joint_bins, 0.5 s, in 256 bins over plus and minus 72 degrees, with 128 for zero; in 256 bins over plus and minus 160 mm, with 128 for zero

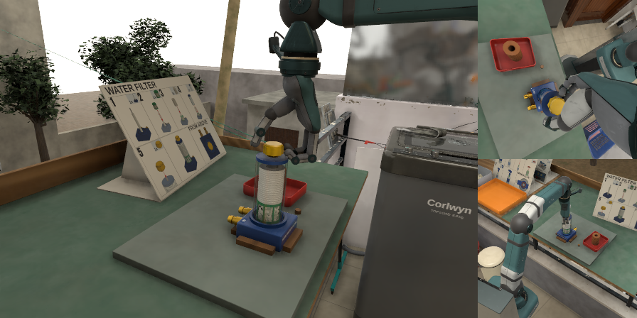R joints 4 16 78 86 156, 584 -37 186, 57 20 -80, -75 -27 -60, 38, tips 15 17 124, 23 68 96, 4 71 100. Torso joints 572. Base. Camera 477 495 351, 28 -90 -32, -95 -31 4

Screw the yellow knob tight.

133 131 124 129 45 100 128 128 128 128 128 128 128 128 128 128 128 128 128
